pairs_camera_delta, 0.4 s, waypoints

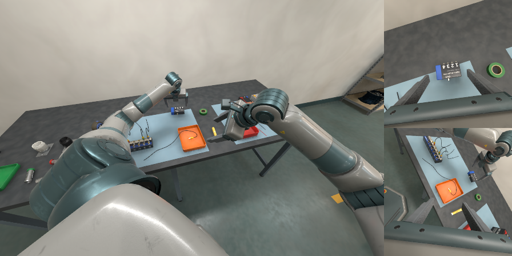R 94 8 550, -38 23 90, 35 -86 37, 90. L -108 -166 916, -4 31 95, 100 -7 7, 120. Camera 633, 0 -70 -72

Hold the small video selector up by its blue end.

R: position x=+0 y=+0 z=+0 | L: position x=-4 y=+24 z=+72 rotation rx=-0.2 ry=-0.6 rz=-0.7
